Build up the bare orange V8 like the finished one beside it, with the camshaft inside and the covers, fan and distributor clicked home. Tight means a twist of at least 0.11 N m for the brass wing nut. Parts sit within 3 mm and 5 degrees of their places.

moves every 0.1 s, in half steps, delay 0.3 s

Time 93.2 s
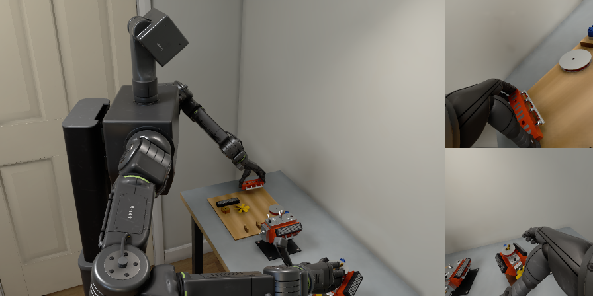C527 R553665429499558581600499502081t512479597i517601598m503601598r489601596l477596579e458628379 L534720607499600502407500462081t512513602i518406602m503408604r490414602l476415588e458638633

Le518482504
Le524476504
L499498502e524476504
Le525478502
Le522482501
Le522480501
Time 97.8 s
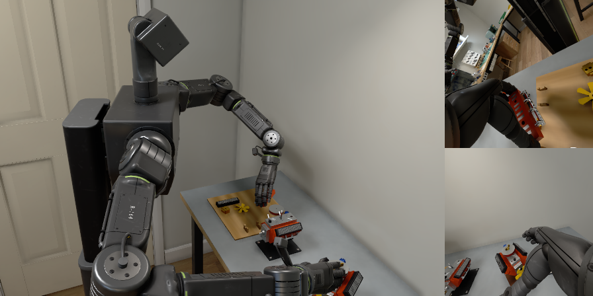C527 R553665429499558581600499502081t512479597i517601598m503601598r489601596l477596579e458628379 L542702556520597489553499585081t513513602i518407603m503408604r490414602l476415588e497627622

L504492467464552473500
L505494465464550473500
L505500465469542475500
L507506466476534480500
L507514470486520487500e525518474
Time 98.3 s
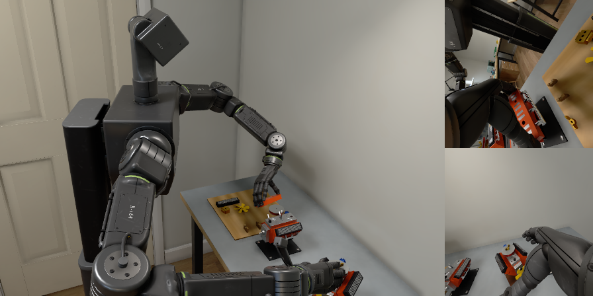C527 R553665429499558581600499502081t512479597i517601598m503601598r489601596l477596579e458628379 L543700547528584454582504557081t513513602i518407603m503408604r490414602l476415588e497633620

L507518475
L505514485t498491502m501505501
hold
L499500502500500500500
hold
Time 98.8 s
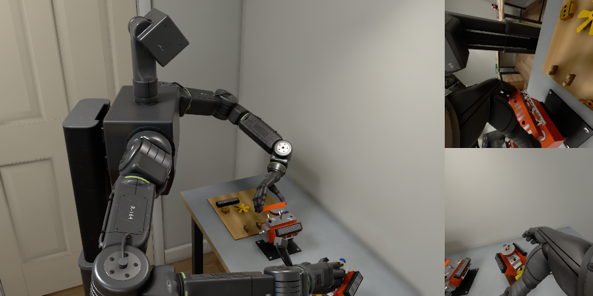C527 R553665429499558581600499502081t512479597i517601598m503601598r489601596l477596579e458628379 L545702540526574438592501540081t513513602i518407603m503408604r490414602l476415588e501639615

hold
L499500502496500498500
L499504502494500495500
L499506502494500495500
L500508500495500496500
